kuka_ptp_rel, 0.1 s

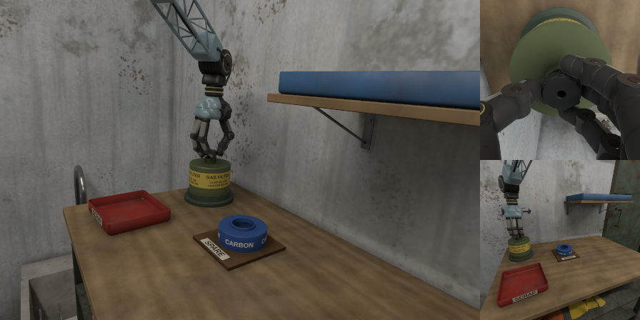R joints -1 58 25 67 -24 60 -145, 881 203 168, -1 0 -100, -99 12 1, 42, tips 0 -32 175, 30 8 177, 0 33 179, -30 9 177. Torso joints 591. Camera 360 -614 379, 60 76 -24, 79 -61 6

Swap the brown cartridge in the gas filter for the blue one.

GRIP(46.4)
SET_thumb({thumb_x 0.0, thumb_y -3.1, thumb_z 0.4})
SET_index({index_x 0.0, index_y 4.0, index_z 0.0})
SET_middle({middle_x 0.0, middle_y 3.3, middle_z -0.4})
SET_ring({ring_x 0.0, ring_y 3.9, ring_z 0.0})
